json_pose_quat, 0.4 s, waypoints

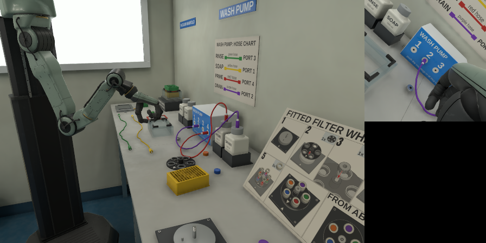R 441 357 117, 12 6 -99, 33 94 9, 11, tips 22 35 129, 23 78 131, 8 53 89, -14 49 80. Base. Camera 1403 -246 458, -74 61 -29, 64 77 -1
{"arm": {"position": [0.441, 0.357, 0.117], "rotation": [0.054, 0.168, 0.984, 0.038], "gripper": 0.011, "thumb": [0.022, 0.035, 0.129], "index": [0.023, 0.078, 0.131], "middle": [0.008, 0.053, 0.089], "ring": [-0.014, 0.049, 0.080]}, "base": [0.000, 0.000, 0.000]}

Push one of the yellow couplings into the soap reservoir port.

{"arm": {"position": [0.524, 0.301, 0.073], "rotation": [0.080, 0.181, 0.980, 0.003], "gripper": 0.012, "middle": [0.008, 0.053, 0.090]}}
